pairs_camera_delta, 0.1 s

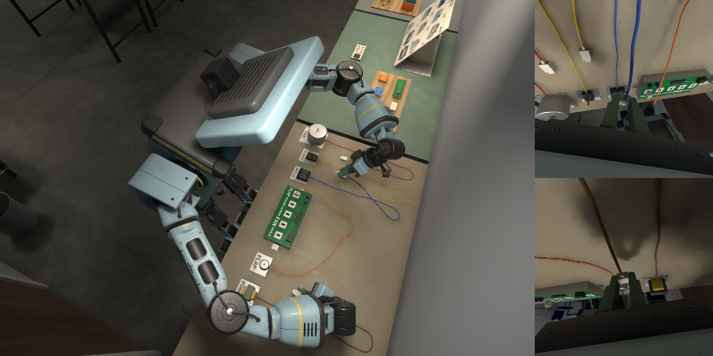R 107 385 955, -46 6 89, -50 80 -32, 17. L 286 -22 1101, -56 35 75, -52 56 -65, 17. Base. Camera 1081, -3 -49 -87

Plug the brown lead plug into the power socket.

R: position x=-2 y=-3 z=-4 rotation rx=+0.8 ry=+0.8 rz=-1.1 grip=-17 | L: position x=+0 y=+0 z=+0 grip=-17 | base forward=+0 left=+0 turn_left=+0.0
